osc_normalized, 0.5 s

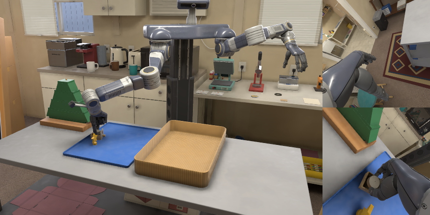R 227 -612 47, 0 0 -100, -93 36 0, 20, tips 15 22 124, 15 71 125, 6 44 67, -10 41 60, -21 40 54. L 366 472 336, 0 0 -100, -100 0 0, 96, tips 15 12 123, 21 -106 124, 4 -106 125, -13 -107 122, -28 -104 102. Base. Camera 1631 -737 629, -90 31 -32, 32 95 0

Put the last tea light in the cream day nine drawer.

[0.000, 0.000, 0.000, 0.000, 0.000, 0.000, 0.34, 0.001, -0.076, 0.001, -0.001, 0.078, 0.001, 0.000, 0.000, 0.009, 0.001, 0.004, 0.011, -0.007, 0.000, 0.002, 0.000, 0.000, 0.000, 0.000, 0.000, 0.000, -1.00, 0.000, 0.000, 0.000, 0.000, 0.000, 0.000, 0.000, 0.000, 0.000, 0.000, 0.000, 0.000, 0.000, 0.000, 0.000, 0.000, 0.000, 0.000]
